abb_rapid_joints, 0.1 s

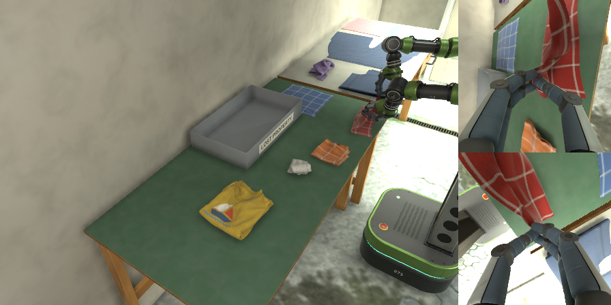R joints -26 -7 100 23 -109 50, 371 -53 124, 22 -1 -97, 91 -36 21, 0, tips 0 -2 145, 12 3 146, -12 5 147. L joints -3 -28 106 18 -71 -15, 371 127 106, 70 -36 -62, -67 -3 -74, 0, tips 0 8 146, 12 -5 147, -12 -4 147. Torso joints 813. Base. Camera 31 1598 1004, 48 -61 -62, -80 -59 -4
T_ROB_R: MoveAbsJ [-25.6,-6.7,99.5,23.3,-108.7,49.6], vmax, fine, tool0;
T_ROB_R: g_MoveTo 0.0;
T_ROB_R: Set_thumb [0.0,-1.9,145.2];
T_ROB_R: Set_index [11.5,3.0,146.1];
T_ROB_R: Set_middle [-11.5,4.6,147.3];
T_ROB_L: MoveAbsJ [-3.5,-28.2,105.8,17.9,-71.1,-14.7], vmax, fine, tool0;
T_ROB_L: g_MoveTo 0.0;
T_ROB_L: Set_thumb [0.0,7.6,145.8];
T_ROB_L: Set_index [11.5,-4.6,147.1];
T_ROB_L: Set_middle [-11.5,-3.9,146.9];
Set_torso [812.8];
Set_base [0.0,0.0,0.0];

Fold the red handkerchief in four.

T_ROB_R: MoveAbsJ [-25.3,-6.5,99.6,22.9,-108.7,49.0], vmax, fine, tool0;
T_ROB_R: Set_thumb [0.0,14.4,135.7];
T_ROB_R: Set_index [11.5,-8.8,140.0];
T_ROB_R: Set_middle [-11.5,-10.6,139.8];
T_ROB_L: MoveAbsJ [-3.4,-27.9,106.0,17.7,-71.8,-14.2], vmax, fine, tool0;
T_ROB_L: Set_thumb [0.0,-6.9,138.8];
T_ROB_L: Set_index [11.5,7.6,141.6];
T_ROB_L: Set_middle [-11.5,7.7,141.6];
Set_base [0.0,-0.2,0.0];
